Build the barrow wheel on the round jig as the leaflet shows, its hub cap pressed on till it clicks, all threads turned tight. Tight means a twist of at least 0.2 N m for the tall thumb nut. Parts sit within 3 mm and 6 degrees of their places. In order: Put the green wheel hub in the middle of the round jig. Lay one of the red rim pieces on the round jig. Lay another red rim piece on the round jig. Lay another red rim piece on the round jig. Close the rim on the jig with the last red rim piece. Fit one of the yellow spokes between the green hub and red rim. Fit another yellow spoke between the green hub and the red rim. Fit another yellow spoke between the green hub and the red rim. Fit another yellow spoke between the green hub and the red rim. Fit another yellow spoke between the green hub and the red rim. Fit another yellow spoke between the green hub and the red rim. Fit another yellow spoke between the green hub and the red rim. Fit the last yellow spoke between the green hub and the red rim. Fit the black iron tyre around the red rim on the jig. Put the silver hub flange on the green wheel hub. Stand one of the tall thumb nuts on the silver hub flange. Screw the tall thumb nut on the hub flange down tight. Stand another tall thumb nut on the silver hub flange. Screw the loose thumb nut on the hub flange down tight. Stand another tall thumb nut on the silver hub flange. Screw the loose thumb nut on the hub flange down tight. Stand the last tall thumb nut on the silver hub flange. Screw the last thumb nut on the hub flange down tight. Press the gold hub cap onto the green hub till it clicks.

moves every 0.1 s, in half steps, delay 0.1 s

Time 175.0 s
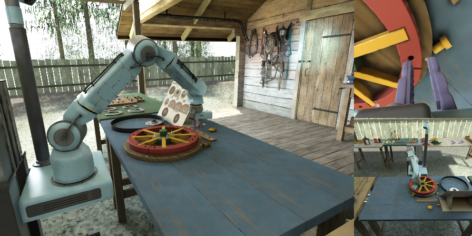C515 R517587509499600500600501495019e465493463

B500568500
B500569501
B500569501
B500568500
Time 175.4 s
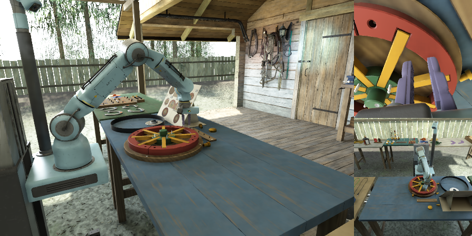C515 R505587533499600500600501495019e455493483

B500568500
B500565500
B500561500
B500558500
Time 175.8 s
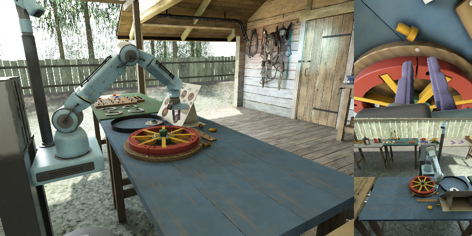C515 R491587562499600500600501495019e439493517

B500554500
B500549500
B500546500
B500540500
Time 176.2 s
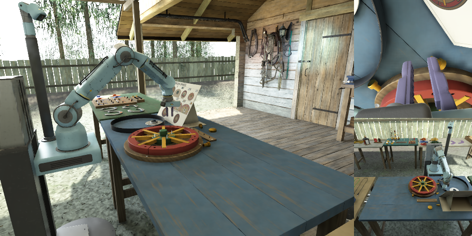C515 R481587583499600500600501495019e429493537

B500533500
B500527500
B500521500
B500514500
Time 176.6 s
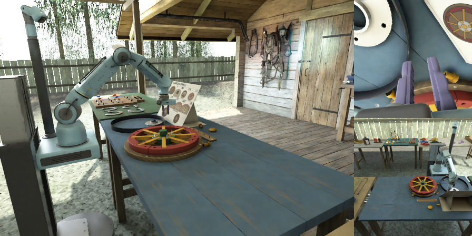C515 R475587594499600500600501495019e423493548

B500507500
hold
hold
R500510504
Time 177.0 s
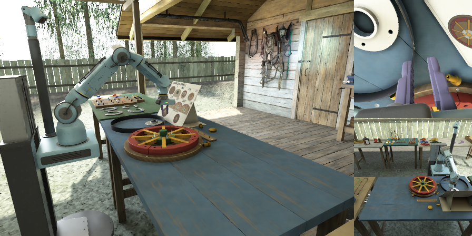C515 R475587595499600500600501495019e423493550

R498524511
R496540519
R496548523
R498550518
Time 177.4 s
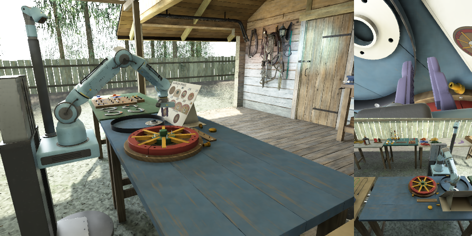C515 R474594598499600500600501495019e424495552

R503544507
R503534503499502498500
R503522501499502498481
R503512501500500500500
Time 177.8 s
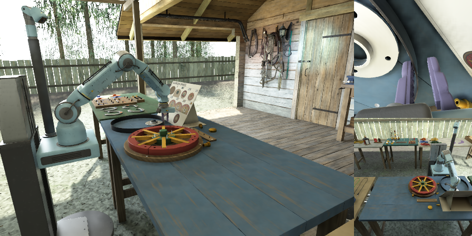C515 R474603600500600500600500494016e428501556

hold
hold
hold
hold
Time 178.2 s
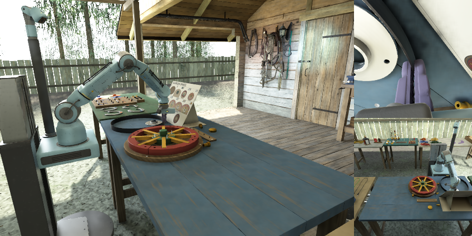C515 R475603600499600500600501493002e429502556

R500498500
R499488498500498496500
R497472499499498492500
R496446500498496484500
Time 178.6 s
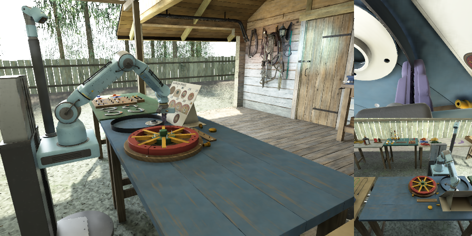C515 R475601600502600500600498492002e426499556

R490422502498494477500
R481396501498494467500
R470378501498496462500
R458374501497496460500
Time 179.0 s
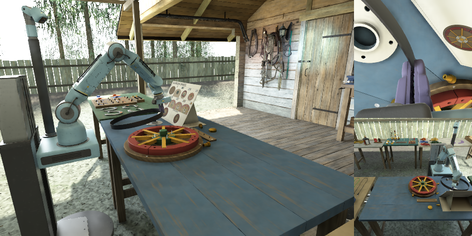C515 R472583600522598499597478494002e415488556

R448374503495498459500
R438380505495498459500
R429386506497498458500
R418392504497498458500
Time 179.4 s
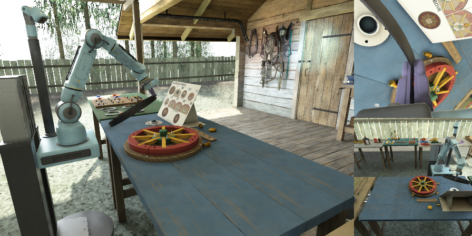C515 R458553601556583497583444495002e380469553

R410398505497498458500
R402408508496498461500
R398416508496498461500
R390426509497498458500
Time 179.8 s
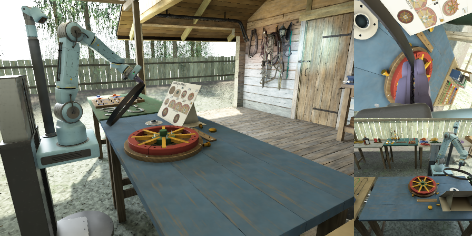C515 R436532602580560495560420497002e360463542

R383434509497498458500
R377444509497498460500
R375452510497498460500
R381458510496500463500
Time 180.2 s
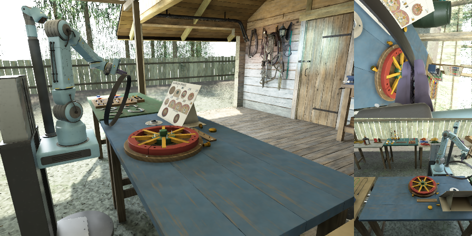C515 R413521603594534496534406498002e353462536

R397460506496502467500
R427460494496506474500
R466458479497512482500
R519460460498522490500
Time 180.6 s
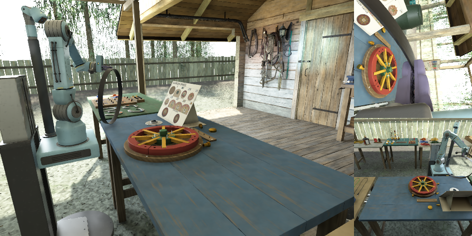C515 R394510602599509491509400499002e350462537

R557460443499530496500
R586468428499536498500
R599476419500540500500
R602482415500542500500
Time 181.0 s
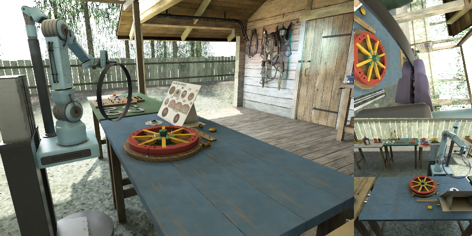C515 R408504589595507469507400498002e350462534

R605482412500544500500
R604482415500544500500
R604482415500544500500
R603484417498542501500
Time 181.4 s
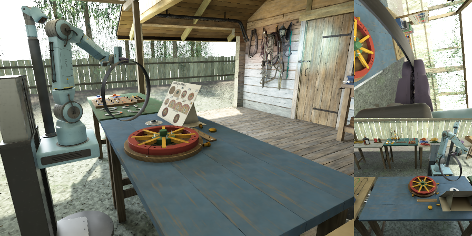C515 R433500568576507436505400495002e356462537

R603484417498542501500
R596488422500538500500
R585492431500534500500
R565498447500528500500
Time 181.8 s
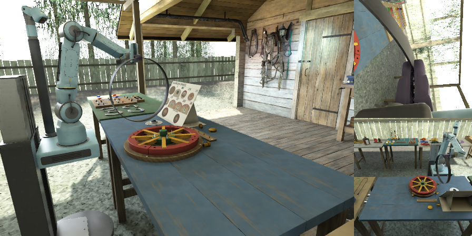C515 R454497551554507416503400494002e369464544

R548504464499520503500
R528508478499510503500
R512508491
hold
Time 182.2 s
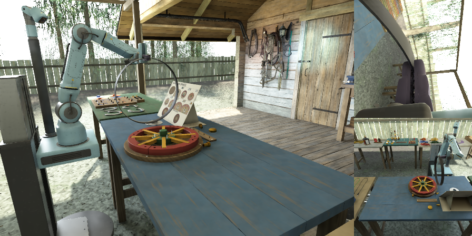C515 R461499545546507411503400494002e375466547

R501500502500500500500
R501498502500502500500
R500498500
hold
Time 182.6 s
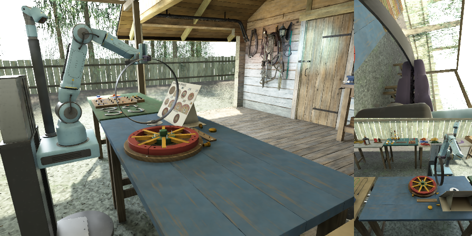C515 R462500545545508411504400493002e376466547

hold
R500502500
R498510501
R497522503497500499500
R498532505
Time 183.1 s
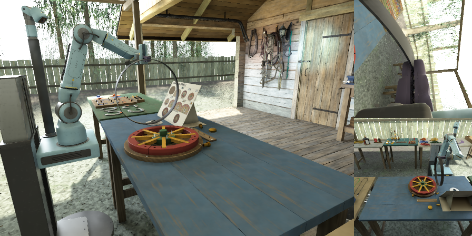C515 R462501545545508411503400493002e376466548

R500536504499500498500
R498534501
R504524488503500501500
R511516474508500503500
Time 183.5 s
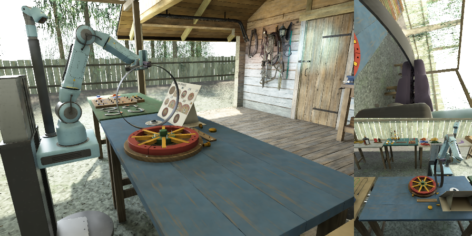C515 R461509546545506411502400494002e379467550

R521508453513500506500
R528506440518500508500
R535510424524502512500
R538516415527502513500
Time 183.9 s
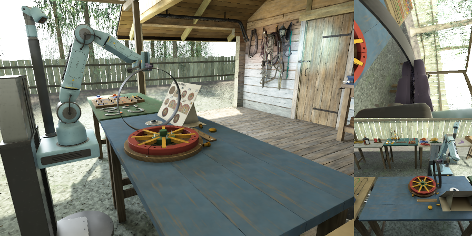C515 R467512535544521413508402481002e379467544

R541524411527500513500
R541530411529500514500
R539538414527500515500
R537542419527500513500
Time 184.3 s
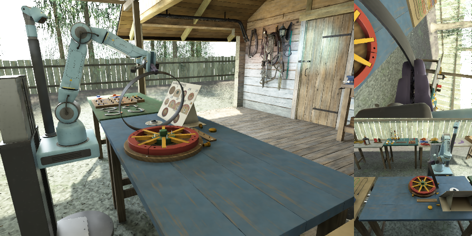C515 R476519516541544420518410460002e382467537

R536550422527500515500
R536556422527500515500
R534564427527500515500
R533568429527500515500
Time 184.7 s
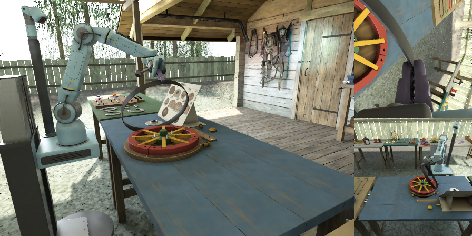C515 R484530498535565432527424441002e391470531

R530572435527500515500e556528450
R529576437527500513500e557532443
R527580442527500513500
R525582448527500513500
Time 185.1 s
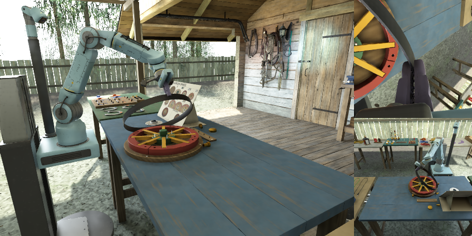C515 R491546484526582449534443426002e404477519

R522586453527500513500
R518582459524500512500
R514570469519500510500
R510558477516500509500
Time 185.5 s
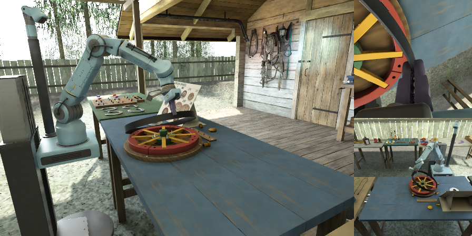C515 R496565475517593467539463416002e414487506

R508538486510500505500
R503522492505500502500
R501508497
hold
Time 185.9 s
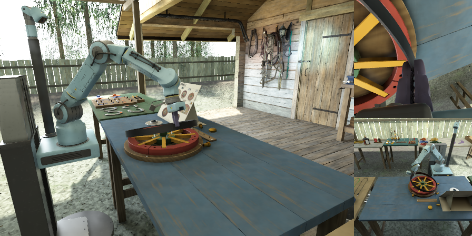C515 R497572472513596475541472413002e417491502

hold
hold
R500498500
R499502498499500498500
R501506497
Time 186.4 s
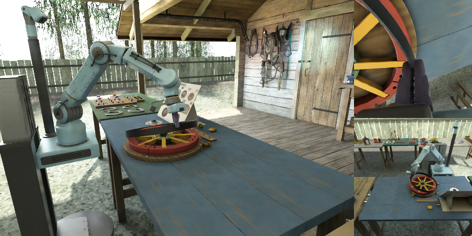C515 R498573472513596476540472413002e418491502

R501508497500500500500
R503508497500500500500
R503508497502500499500
R503508497
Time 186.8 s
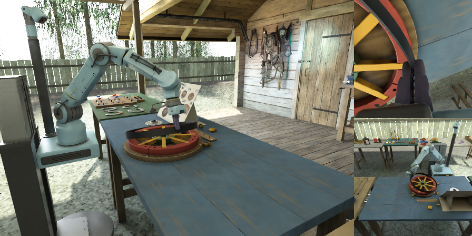C515 R498575471513597478541475412002e419493500

R503508497500500500500
R503508497
R502508495499500498500
R500508496499500498500
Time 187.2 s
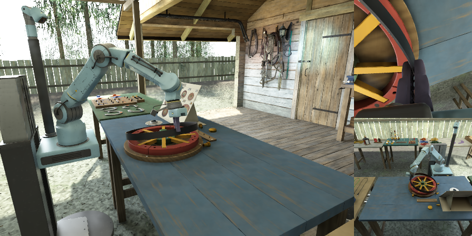C515 R498578470512597480541477412002e420495499

R502508495499500498500
R503508497500500500500
R503508497500500500500
R503508497499500498500
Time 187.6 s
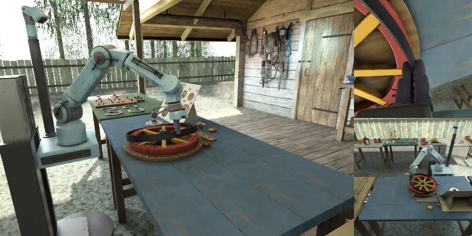C515 R499580470511598482541479412002e421496498

R503508497499500498500
R500508496500500500500
R500508496500500500500
R501508497500500500500
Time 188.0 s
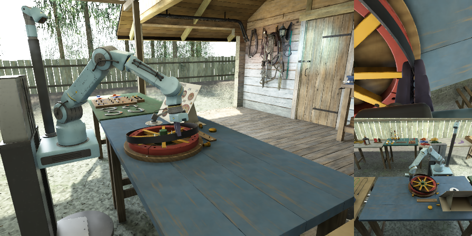C515 R499582469510598484542481411002e422498496

R503508497500500500500
R503508497500500500500
R501508497500500500500
R501508497500500500500
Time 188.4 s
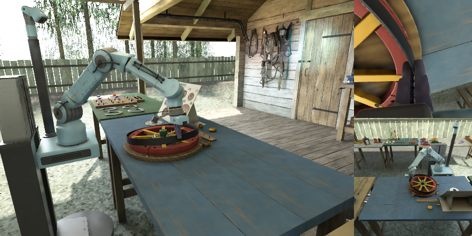C515 R499585469509599486542484411002e423500494

R501510497500500500500
R501510497500500500500
R501508497500500500500
R501508497500500500500
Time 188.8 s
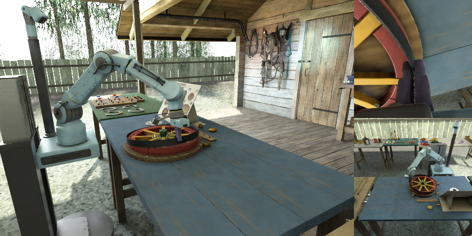C515 R500587468508599488542486410003e424502493

R501510497502500499500
R501510497
R501508497502500499500
R502508499
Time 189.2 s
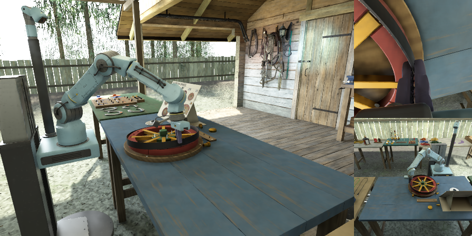C515 R500590468507599491542489410002e425504492

R501508497501500497500
R502508499501500497500
R499510498500500500500
R502510499500500500500
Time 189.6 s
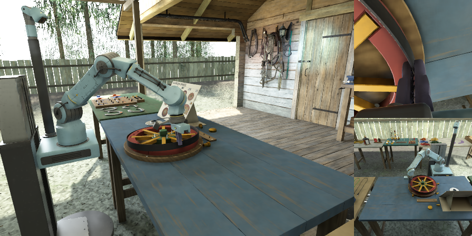C515 R500591468506600493542491410003e425505490

R502510499502500499500
R502508499
R502506499501500497500
R500504500
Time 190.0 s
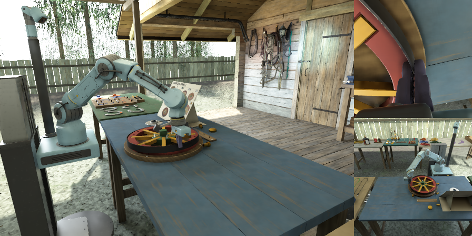C515 R500594468505600495542494410003e426507489

R500504500499500498500
R500498500
R500498500497500497500
hold
hold
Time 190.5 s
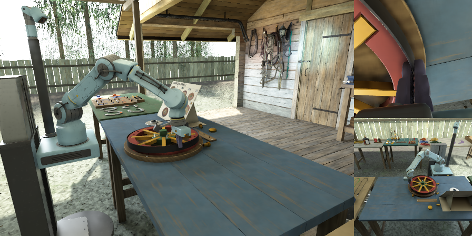C515 R500594468505600496542494410003e426507489

hold
hold
R500500500500500500510
R500500500500500500509
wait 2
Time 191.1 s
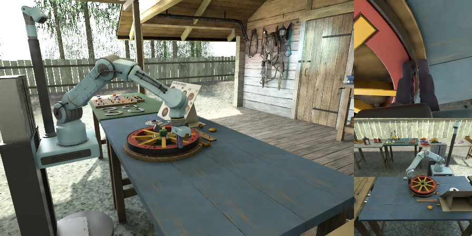C515 R500594468504600496542495410013e426508489

hold
R499500503
R498500505
R498500505
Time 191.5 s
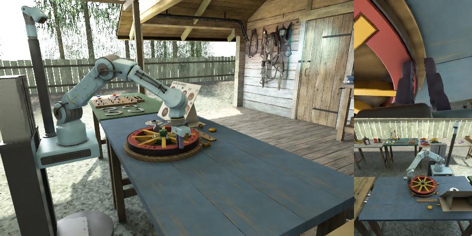C515 R500594468505600496542494410015e426507489

hold
hold
R500486500
R501466502500500500540
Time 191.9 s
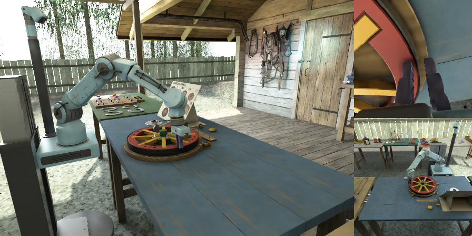C515 R500594469505600495542494410015e426507490

R498442507500498500540
R493430520500494500540
R483444545501488502540
R474468572501480502529
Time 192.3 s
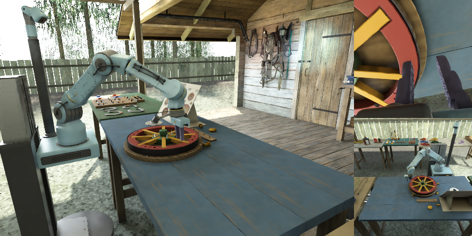C515 R499583471505600495544494411036e423501492

R468490594501474502500
R463500603501472502500
R462504607503472501500
R460504606503472501500
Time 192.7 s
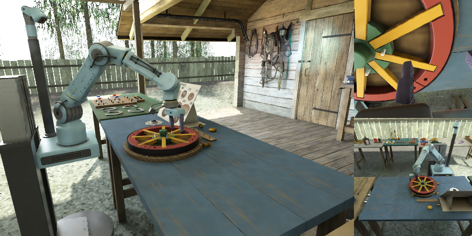C515 R492579490505600497560495420065e417491500

R460504606501470502500
R462504607501470502500
R464504606501472502500e486480531
R461504605501472502500
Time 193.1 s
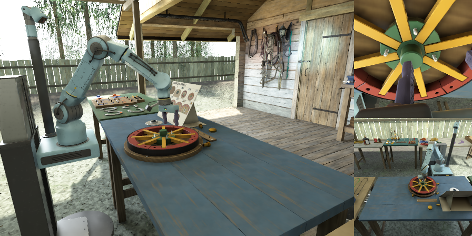C515 R482580516504600499578496438065e411483510

R461506603501470502500
R461504605501470502500
R461504610501470504500
R461504605501472502500
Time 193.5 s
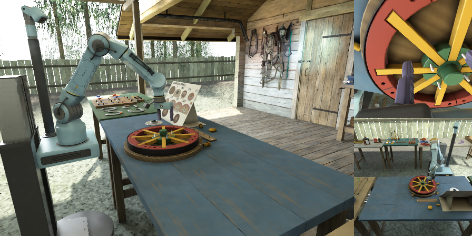C515 R474581537503600500589497454065e410481517

R461504605501472502500
R460504608501470502500
R461506605501470502500
R461506605499472503500
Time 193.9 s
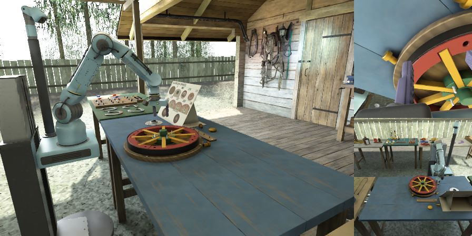C515 R464582563502600501598499478065e410480529

R462504607499472503500
R463504604501472502500
R463506603501472502500e515514544
R464510595501474502500e517518543
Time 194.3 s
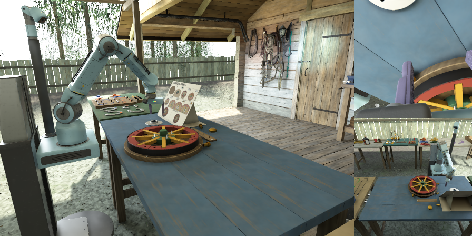C515 R455583586500600500600500500065e412482540

R472520577500478500500e519520542
R482528552500486500500e517520534
R491528527501492502500
R497522508
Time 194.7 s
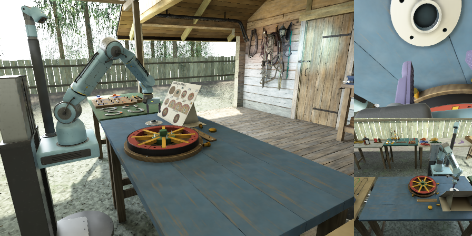C515 R449588601499600500599501514065e416486547

R499512498
hold
hold
hold
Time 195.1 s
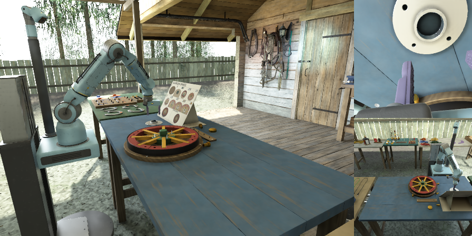C515 R449590601499600500599501515065e416487547

R500510506
R501522513499502498500
R500536522
R498546529
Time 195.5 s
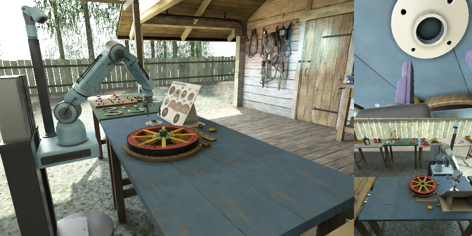C515 R449594604499600500599501514065e418489551

R501546525
R503542518
R503532507
R505522502500502500500
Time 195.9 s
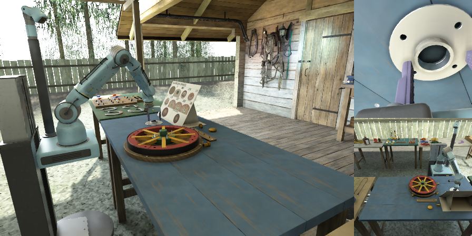C515 R450603608499600500599501514065e423495556

R503510501
R500504500
hold
R500500500500500500460
